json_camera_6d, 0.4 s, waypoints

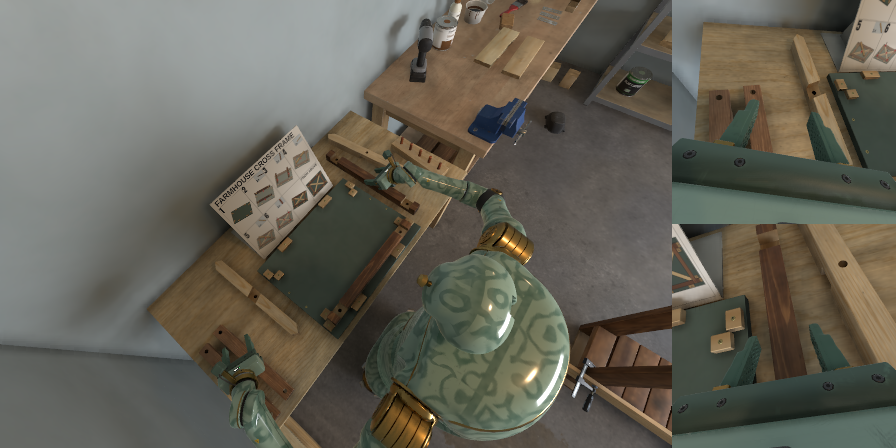R 150 -195 1226, -53 -10 84, 64 -70 31, 60. L -288 353 867, -40 -35 85, 84 -50 19, 60. Base. Camera 1912, -5 -45 -89
{"right": {"position": [0.150, -0.195, 1.226], "rotation": [-0.562, -0.704, -0.434, 0.638, -0.703, 0.313], "gripper": 0.060}, "left": {"position": [-0.288, 0.353, 0.867], "rotation": [-0.357, -0.791, -0.497, 0.842, -0.503, 0.194], "gripper": 0.060}, "base": [0.000, 0.000, 0.000]}

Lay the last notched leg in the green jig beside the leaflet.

{"right": {"position": [0.143, -0.186, 1.257], "rotation": [-0.567, -0.704, -0.428, 0.638, -0.704, 0.313], "gripper": 0.060}, "left": {"position": [-0.288, 0.353, 0.867], "rotation": [-0.357, -0.791, -0.498, 0.842, -0.503, 0.194], "gripper": 0.060}, "base": [0.000, 0.000, 0.000]}
